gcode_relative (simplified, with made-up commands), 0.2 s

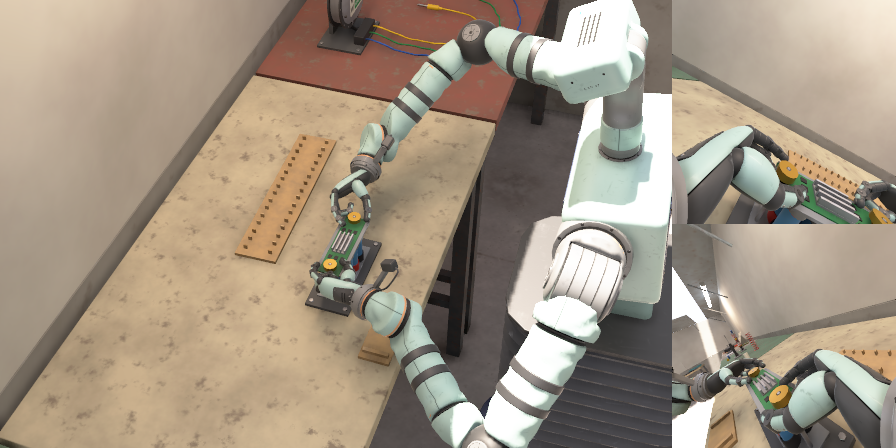R 502 4 97, -50 83 -26, 85 52 2, 22, tips 13 15 105, 13 63 105, 5 37 62. L 510 131 97, 42 -87 -26, -90 -43 0, 22, tips 13 -16 104, 13 -63 105, 6 -37 62. Base. Camera 71 1237 1422, 25 -65 -71, -95 -31 -5

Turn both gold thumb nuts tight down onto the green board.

T1 G91 G1 X-2.6 Y1.4 Z0.0 A-0.1 B0.3 C8.0 S22.4
T2 G91 G1 X1.9 Y-1.1 Z-0.6 A-0.2 B0.3 C8.8 S22.1
